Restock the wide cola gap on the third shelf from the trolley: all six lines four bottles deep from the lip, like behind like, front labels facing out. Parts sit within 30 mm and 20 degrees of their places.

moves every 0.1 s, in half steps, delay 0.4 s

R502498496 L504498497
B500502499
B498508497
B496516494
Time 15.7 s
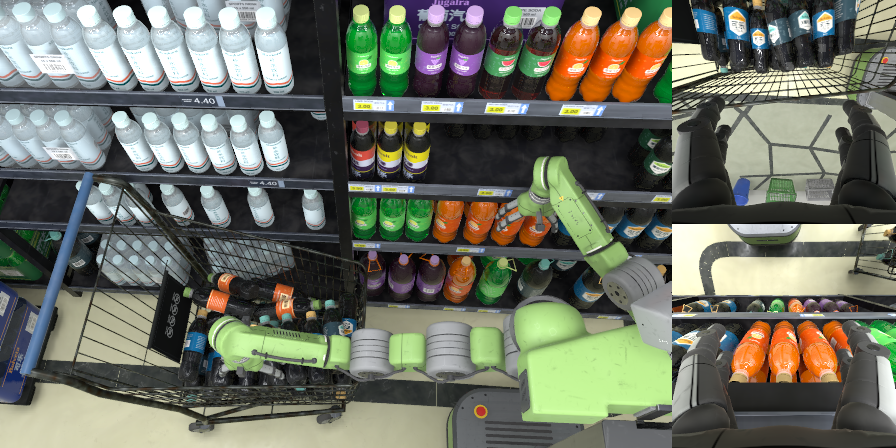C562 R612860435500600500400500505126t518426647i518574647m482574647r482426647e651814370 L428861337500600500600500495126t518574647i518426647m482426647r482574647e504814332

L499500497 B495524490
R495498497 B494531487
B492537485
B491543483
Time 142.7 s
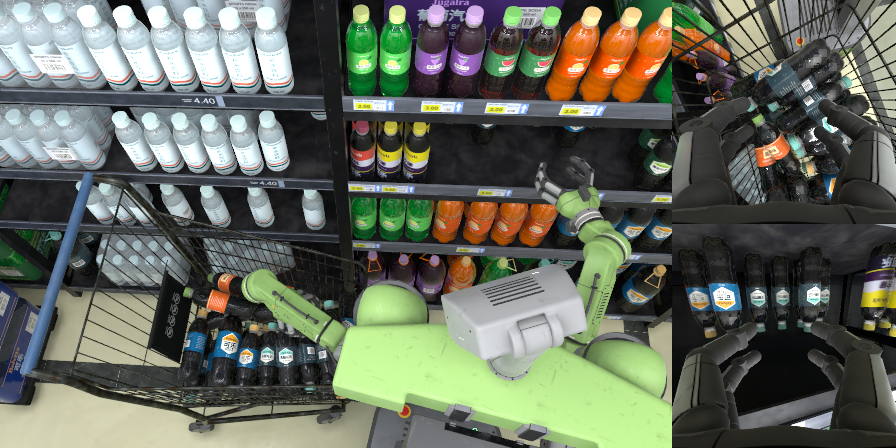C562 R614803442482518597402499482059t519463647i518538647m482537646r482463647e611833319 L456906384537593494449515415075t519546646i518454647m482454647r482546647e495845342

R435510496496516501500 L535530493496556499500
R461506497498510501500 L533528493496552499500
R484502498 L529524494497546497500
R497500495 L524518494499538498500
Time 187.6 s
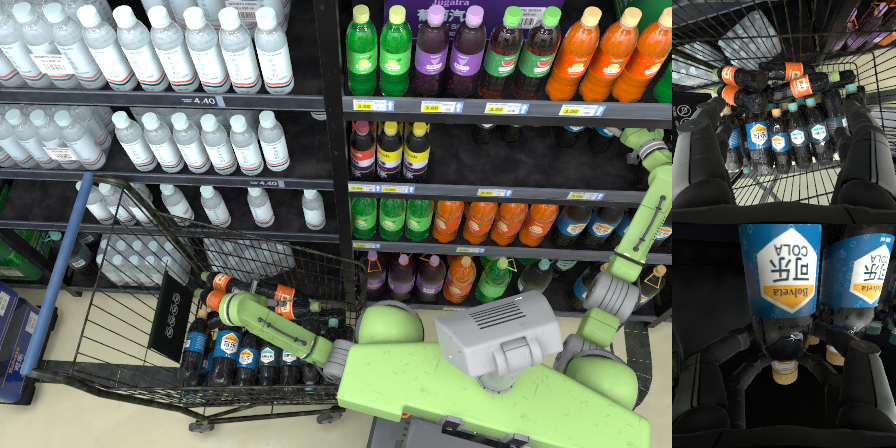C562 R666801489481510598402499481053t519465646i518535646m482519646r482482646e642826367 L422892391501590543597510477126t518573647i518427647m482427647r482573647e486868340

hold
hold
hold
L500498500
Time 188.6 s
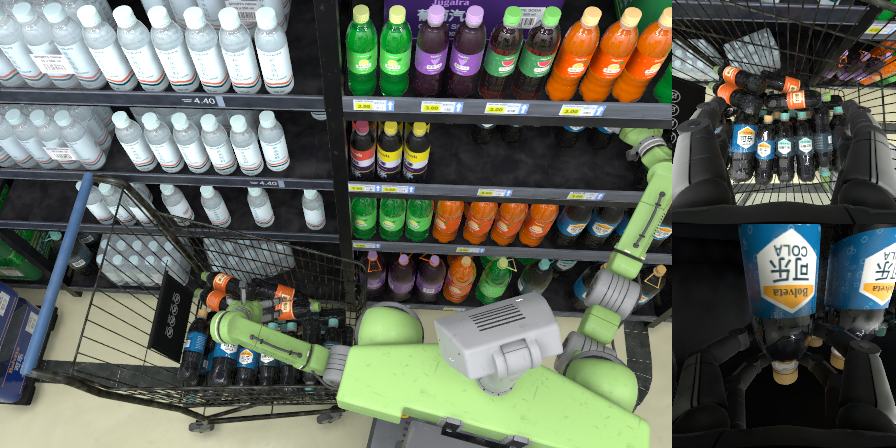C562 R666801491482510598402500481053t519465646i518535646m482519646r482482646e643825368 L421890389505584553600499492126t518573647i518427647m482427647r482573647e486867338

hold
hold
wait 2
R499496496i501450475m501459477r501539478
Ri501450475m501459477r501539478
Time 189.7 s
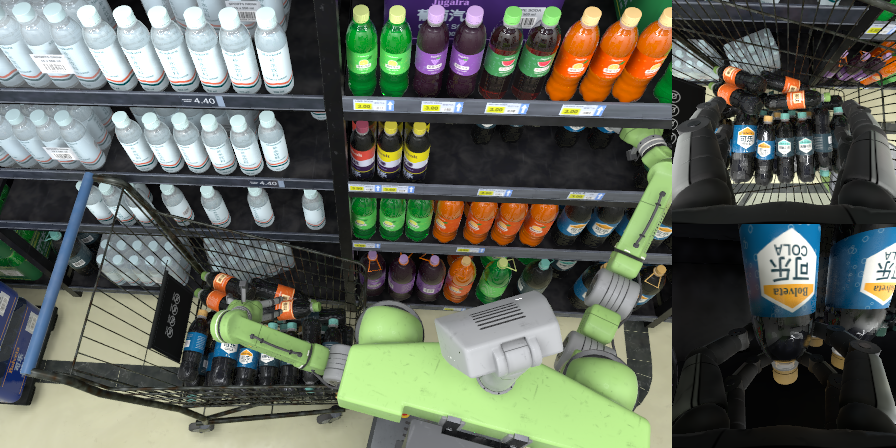C562 R666801491482510598402499481053t519465645i518535646m482519646r482482646e643825368 L421890389505584553600499492126t518573647i518427647m482427647r482573647e486867338

Ri501449474m501459477r501539478
Ri501449474m501459477r501539478
Rt499526491i501464487m501471487r501527488 L503502497t500496500i500504500m500503500r500497500
Rt500506499i500491499m500493498r500507498 L513514497497500495500t500490500i500509500m500508500r500491500
Rt500499500i500501500m500501500r500499500 L526530497494500492500t500489500i500511500m500511500r500489500
R501498496t500499500 L541550495489500489500t500490499i500511499m500510499r500490499
Rt500499500i500501500m500501500r500499500 L551566496483502485500t500493499i500511499m500510499r500490499
Rt500499500i500501500m500501500r500499500 L561580496479502480500t500495500i500511500m500510500r500490500
Rt500495500i500505500m500508500r500492500 L568586496475502478500t500495500i500512500m500512500r500488500
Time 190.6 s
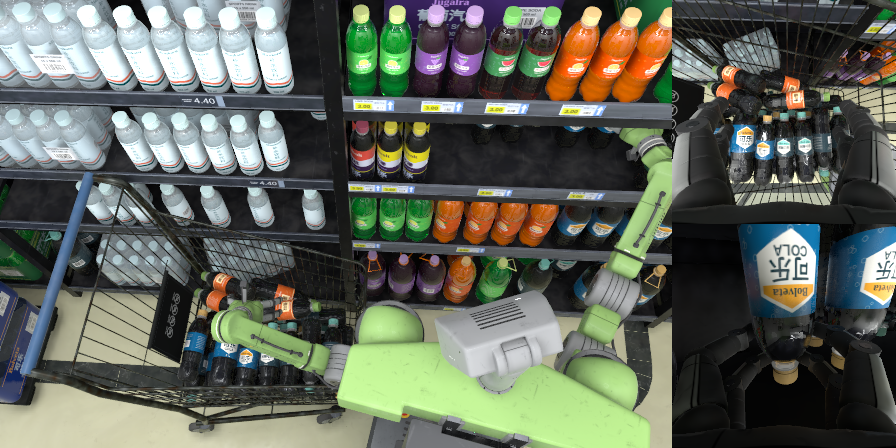C562 R666801491482510598402499481055t519464645i518535646m482520646r482481646e643825368 L422891389506585553600498492120t518568647i518432647m482431647r482568647e487867338

Rt500494501m500513500r500487500 L572588493473502478500t500494500i500511500m500512500r500489500
R500500494t500495501i500502500m500513500r500486500 L575584490473504476500t500492500i500505500m500504500r500496500
R502502478t500498501i500498501m500509500r500490500 L580582487474504474500t500492500i500503500m500504500r500496500
R503502461498500501500t500502500i500496500 L579572485475502477500t500497500i500502500m500502500r500498500e521514498
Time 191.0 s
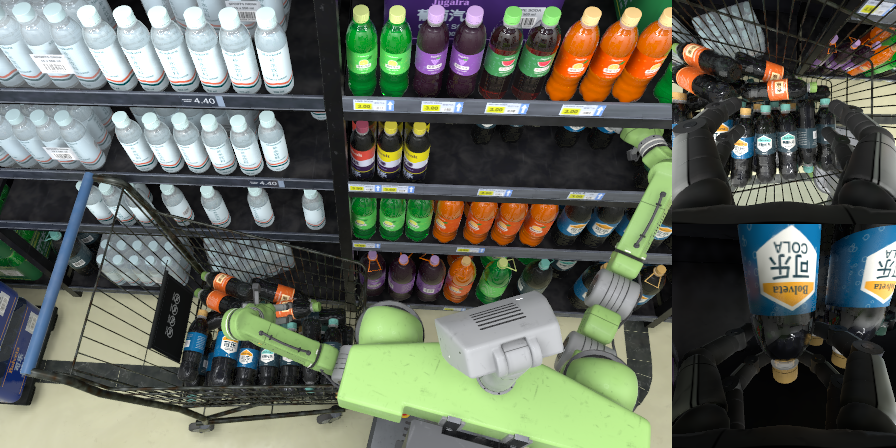C562 R666800491482510598402500482060t519462646i518538646m482522647r482479646e643825368 L432904389515589543599487492094t518557646i518446646m482445647r482554647e492869338

R499498444t499503500 L576556480480500482500t500493500i500519498m500519498r500481498e529514492
R488490430i500498500 L568538480486500490500t500499500i500501500m500502500r500499500e535510487
R468490414 L552524484491500493500t500497500r500503500e531504486
R448496402t500501500e485528471 L534514489495498496500e522506489
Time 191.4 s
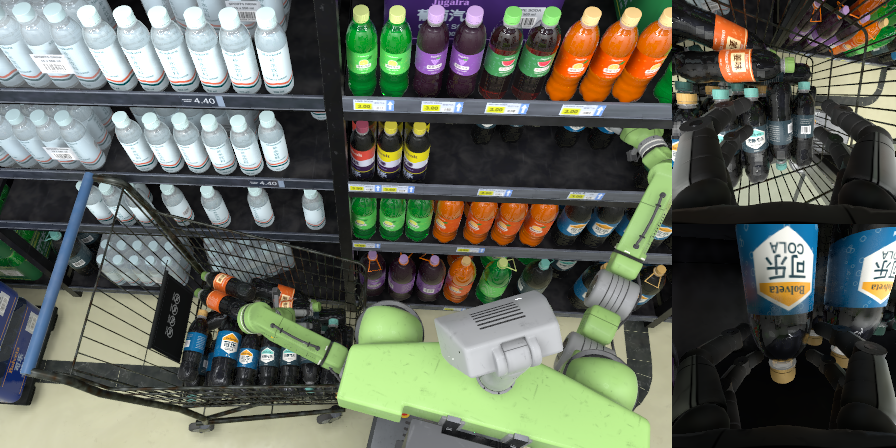C562 R666801489482510598402499482068t519456647i518540646m482536647r482464647e642828366 L451924386534591522594466495075t518547646i518456647m482455647r482545647e499872338

R438498395t500502500e462556435 L516506494e509502496
R433498392t500503500e459554430 L505502495
R433498390t500503500 Lm500499500
R429498397
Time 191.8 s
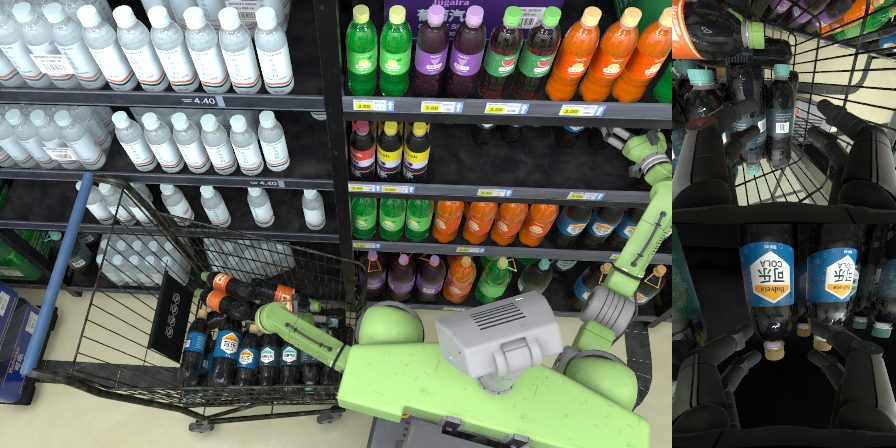C562 R663800476482511598402499482063t518459647i518538646m482537647r482463647e640834359 L463932383540590514591459499067t518544647i518461646m482461647r482540647e504873335

R415498416496496499500
R400500441492494498500 L500500500
R385500466488494497500
R380500483485494496500
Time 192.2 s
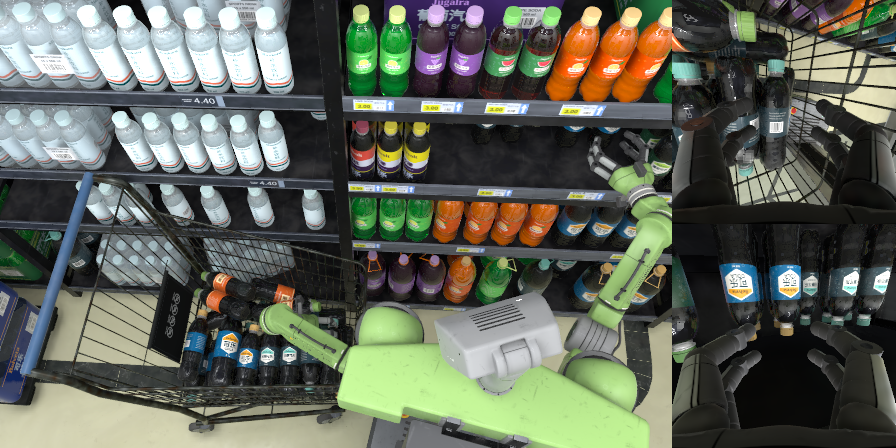C562 R650800454483511598402499483060t518462647i518538646m482537647r482463647e632846345 L465933382541590513591459500069t518543647i518457646m482458647r482543646e506874334

R389500490487494496500
R407500491488494497500
R432500491490496499500
R456498494
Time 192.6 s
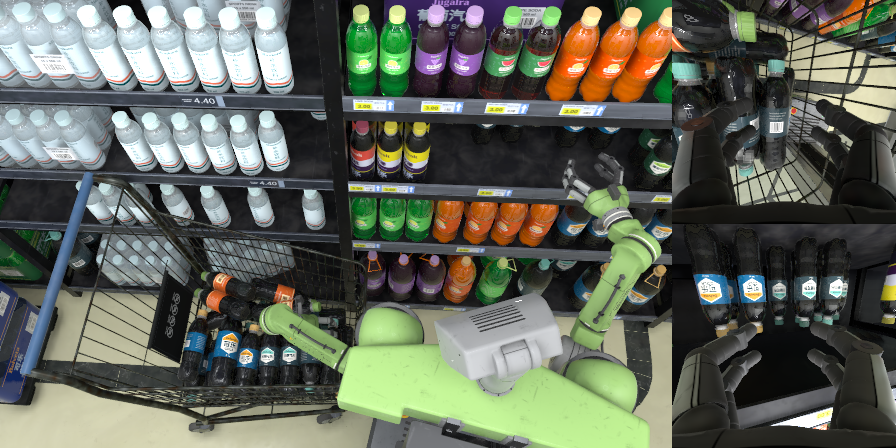C562 R627800441481517597402499480059t518462647i518538646m482537647r482463647e619849336 L465933382541590513591459500069t518543647i518457646m482457647r482543646e506874335

R478498496498498499500
hold
hold
R501500496
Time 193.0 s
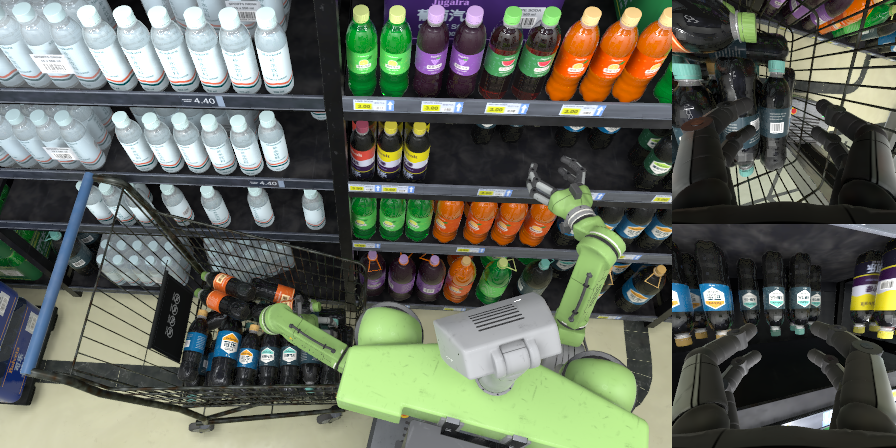C562 R609800439479525594402499478059t518462647i518538646m482537647r482463647e613848337 L465933382541590513591459500069t518543647i518457646m482457647r482543646e506874335

hold
L501498498
hold
R501498498e501496498 Le498500501
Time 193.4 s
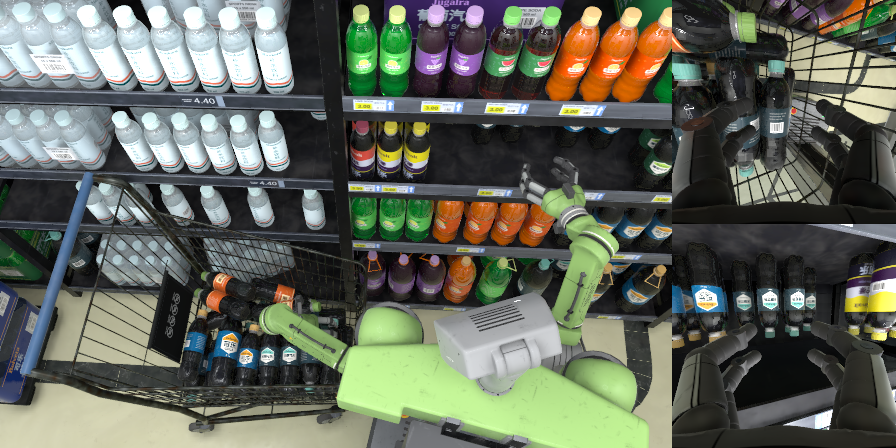C562 R608800439478525594403500477059t518462647i518538646m482537647r482463647e613848337 L465933382541590513591459500069t518543647i518457646m482457647r482543646e506874335

R501490498e501488498 L501492498e498492501
R501478498e500478500 L501478498e498480501
R501464496e503468505 L501464498e500470500
R501456496e502462507 L501456498e500466500
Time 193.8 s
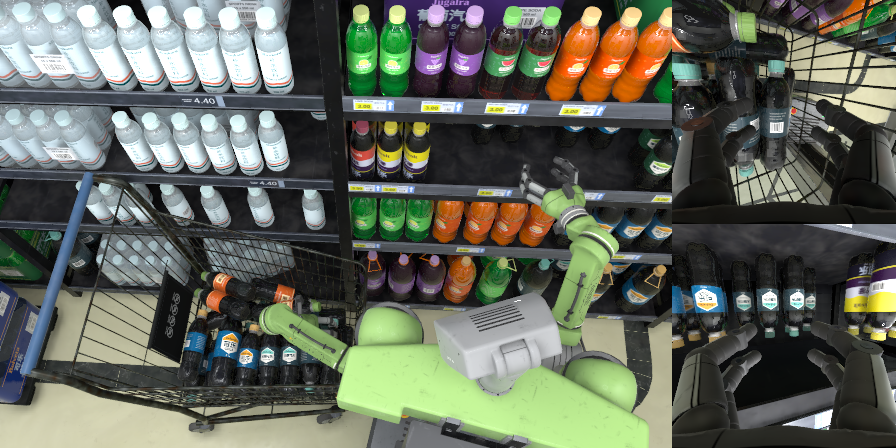C562 R607800439478525594403500477059t518462647i518538646m482537647r482463647e613848337 L465933382541590513591459500069t518543647i518457646m482457647r482543646e506874335

R501458496e503462505 L501458498e500464500
R501464496e502464501 L501464498e498464501
R501464498e500464500 L501464498e498464501
R501464498e500464500 L501462498e499464502
